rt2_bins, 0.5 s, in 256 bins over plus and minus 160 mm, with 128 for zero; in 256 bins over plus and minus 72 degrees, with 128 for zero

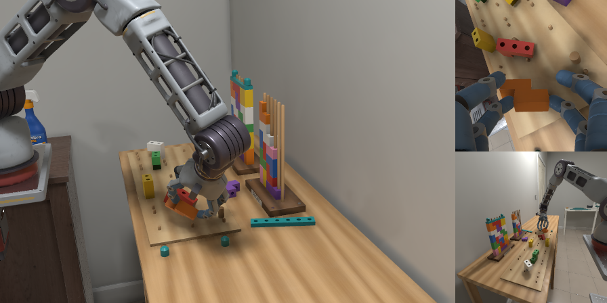R 676 -255 914, -11 67 -73, 76 -42 -50, 61, tips 19 -38 147, 18 38 146, -18 30 148, -18 -30 148. Camera 498 -1220 1386, 24 91 -35, 96 -27 -4

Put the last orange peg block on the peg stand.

0 115 132 126 114 161 70 132 128 128 128 128 128 128 128 128 128 128 128 128
